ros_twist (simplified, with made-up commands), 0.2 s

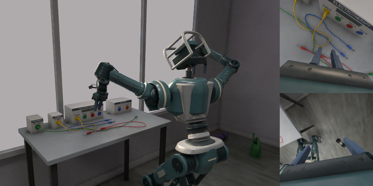R 362 -421 364, 0 0 -100, 0 -100 0, 110. L 450 427 137, 23 16 -96, 49 -87 -3, 30. Base. Camera -938 896 562, 85 -49 -21, -50 -87 2

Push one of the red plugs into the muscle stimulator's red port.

right_twist: {linear: {x: 0.000, y: 0.000, z: 0.000}, angular: {x: 0.00, y: 0.00, z: 0.00}}
right_gripper: {position: 0.110}
left_twist: {linear: {x: -0.085, y: 0.164, z: 0.015}, angular: {x: 0.03, y: -0.05, z: 0.76}}
left_gripper: {position: 0.030}
cmd_vel: {linear: {x: 0.000, y: 0.000}, angular: {z: 0.00}}
